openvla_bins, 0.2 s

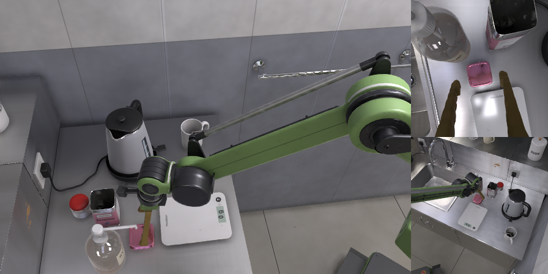R -186 264 1180, -22 65 72, -14 -76 64, 96. Camera 1145, 2 -65 -76

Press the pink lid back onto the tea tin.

129 128 128 127 129 128 254
